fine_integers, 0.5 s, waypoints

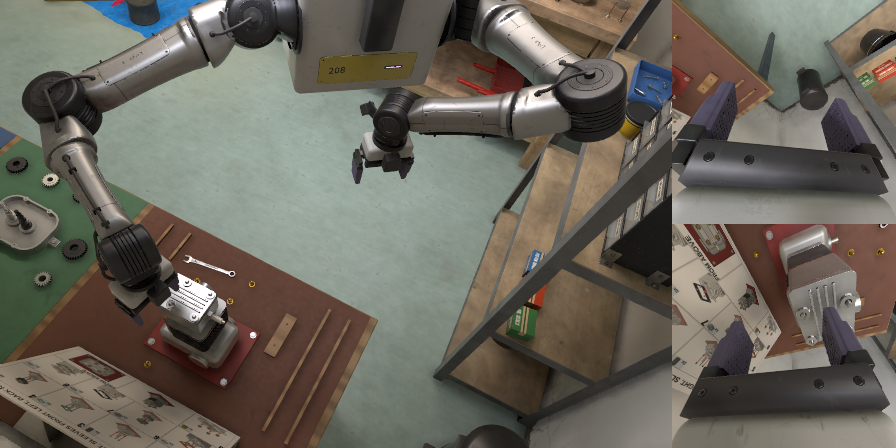R 454 -476 277, 0 0 -100, -66 75 0, 77. L 250 11 319, 0 0 -100, 0 100 0, 94. Base. Camera 877 -327 1164, -50 21 -84, 22 97 12
45422,-47644,27741,-11164,29336,43,7666,25042,1118,31905,2,31413,-18,9400,0,0,0

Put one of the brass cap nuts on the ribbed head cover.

47454,-54057,18138,-8174,30294,-17,2216,25067,1161,31940,8,31417,-10,9400,4,3,-5
